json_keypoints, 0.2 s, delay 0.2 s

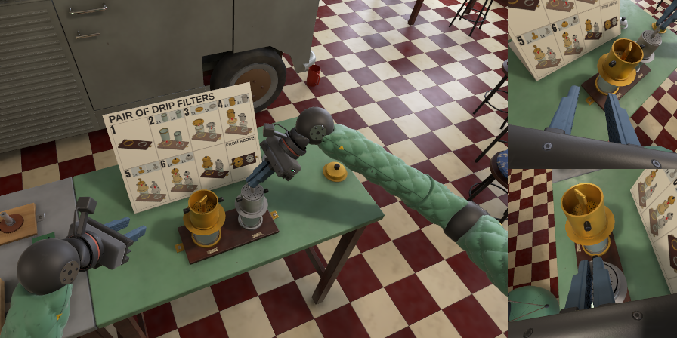R 713 158 205, -12 71 -69, 99 16 0, 5. L 611 449 248, 60 -51 -61, -65 -76 0, 33. Base. Camera 178 324 945, 60 -19 -78, -23 -97 5
{"right": {"points": [727.8, 73.1, 288.2, 701.0, 156.2, 205.0, 725.5, 160.3, 204.9]}, "left": {"points": [539.2, 509.9, 322.0, 594.3, 428.5, 248.3, 628.5, 468.8, 248.3]}, "base": [0.0, 0.0, 0.000]}

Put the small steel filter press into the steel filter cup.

{"right": {"points": [729.5, 64.3, 271.1, 704.0, 153.6, 194.4, 724.1, 157.0, 194.4]}}
